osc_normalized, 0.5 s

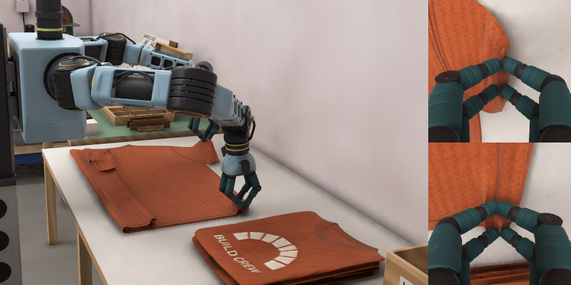R 479 -233 32, 10 0 -99, 99 0 10, 0, tips 19 -7 128, 19 3 126, -19 8 129, -19 -8 128. L 581 269 59, 6 0 -100, 100 0 6, 0, tips 19 10 128, 19 -5 127, -19 -8 128, -19 8 128. Base. Camera -152 -1505 599, 38 88 -28, 92 -39 3

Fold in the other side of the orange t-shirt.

[-0.092, -0.001, 0.079, -0.009, -0.139, 0.000, 1.00, 0.000, 0.000, 0.000, 0.000, 0.000, 0.000, 0.000, 0.000, 0.000, 0.000, 0.000, 0.000, -0.179, 0.000, 0.228, 0.010, -0.074, -0.009, 1.00, 0.000, 0.000, 0.000, 0.000, 0.000, 0.000, 0.000, 0.000, 0.000, 0.000, 0.000, 0.000, 0.000, 0.000, 0.000]
